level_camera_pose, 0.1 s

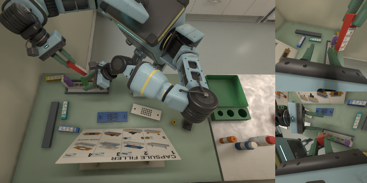R -257 514 355, 49 85 -17, -81 38 -44, 19. L -198 588 298, -80 59 -11, -5 11 99, 46. Base. Camera 799, 5 91 41, 100 -6 0
R436629339549585483419538456019 L451647325420559489495511599046 B500500500

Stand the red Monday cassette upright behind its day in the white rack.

R442631342544589487430524433014 L444657314434574487498515599046
